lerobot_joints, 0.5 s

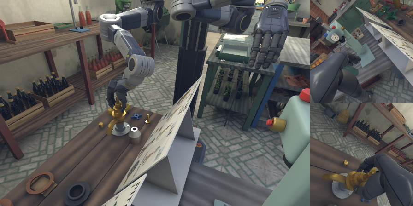R joints 6 83 -99 55 72 -111 151, 542 -138 123, 0 0 -100, -23 -97 0, 30, tips 15 24 124, 25 70 125, 5 70 125, -10 40 63, -21 39 57. L joints -37 104 60 114 -79 -103 -75, 422 293 374, 0 0 -100, -100 0 0, 96, tips 15 12 123, 21 -106 124, 4 -106 125, -13 -107 122, -28 -104 102. Torso joints 615. Base. Camera 1022 224 546, -76 -32 -56, -41 91 4
{"right_j1.pos": 5.9, "right_j2.pos": 82.8, "right_j3.pos": -99.1, "right_j4.pos": 54.7, "right_j5.pos": 72.0, "right_j6.pos": -111.3, "right_j7.pos": 150.9, "right_grip.pos": 32, "right_thumb_x.pos": 15.4, "right_thumb_y.pos": 24.1, "right_thumb_z.pos": 123.9, "right_index_x.pos": 24.5, "right_index_y.pos": 69.5, "right_index_z.pos": 125.1, "right_middle_x.pos": 5.3, "right_middle_y.pos": 69.6, "right_middle_z.pos": 124.9, "right_ring_x.pos": -9.7, "right_ring_y.pos": 40.1, "right_ring_z.pos": 62.8, "right_little_x.pos": -20.7, "right_little_y.pos": 39.0, "right_little_z.pos": 56.6, "left_j1.pos": -36.5, "left_j2.pos": 104.5, "left_j3.pos": 60.3, "left_j4.pos": 114.5, "left_j5.pos": -78.7, "left_j6.pos": -103.3, "left_j7.pos": -75.4, "left_grip.pos": 100, "left_thumb_x.pos": 15.1, "left_thumb_y.pos": 12.0, "left_thumb_z.pos": 123.1, "left_index_x.pos": 21.1, "left_index_y.pos": -105.7, "left_index_z.pos": 124.2, "left_middle_x.pos": 4.0, "left_middle_y.pos": -106.2, "left_middle_z.pos": 125.3, "left_ring_x.pos": -12.5, "left_ring_y.pos": -106.9, "left_ring_z.pos": 121.5, "left_little_x.pos": -28.1, "left_little_y.pos": -104.4, "left_little_z.pos": 102.2, "t1.pos": 615.2, "forward.pos": 0.0, "left.pos": 0.0, "turn_left.pos": 0.0}

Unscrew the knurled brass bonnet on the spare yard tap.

{"right_j1.pos": 19.3, "right_j2.pos": 89.5, "right_j3.pos": -108.7, "right_j4.pos": 84.9, "right_j5.pos": 58.3, "right_j6.pos": -89.4, "right_j7.pos": 121.1, "right_grip.pos": 15, "right_thumb_x.pos": 17.2, "right_thumb_y.pos": 62.2, "right_thumb_z.pos": 108.9, "right_index_x.pos": 21.4, "right_index_y.pos": 47.6, "right_index_z.pos": 118.3, "right_middle_x.pos": 5.2, "right_middle_y.pos": 48.7, "right_middle_z.pos": 117.7, "right_ring_x.pos": -9.6, "right_ring_y.pos": 41.1, "right_ring_z.pos": 57.4, "right_little_x.pos": -20.6, "right_little_y.pos": 39.8, "right_little_z.pos": 52.9, "left_j1.pos": -36.4, "left_j2.pos": 104.5, "left_j3.pos": 60.4, "left_j4.pos": 114.3, "left_j5.pos": -78.7, "left_j6.pos": -103.2, "left_j7.pos": -75.3, "left_grip.pos": 100, "left_thumb_x.pos": 15.1, "left_thumb_y.pos": 12.0, "left_thumb_z.pos": 123.1, "left_index_x.pos": 21.1, "left_index_y.pos": -105.7, "left_index_z.pos": 124.2, "left_middle_x.pos": 4.0, "left_middle_y.pos": -106.2, "left_middle_z.pos": 125.3, "left_ring_x.pos": -12.5, "left_ring_y.pos": -106.9, "left_ring_z.pos": 121.5, "left_little_x.pos": -28.1, "left_little_y.pos": -104.4, "left_little_z.pos": 102.2, "t1.pos": 615.0, "forward.pos": -0.1, "left.pos": 0.0, "turn_left.pos": 0.0}
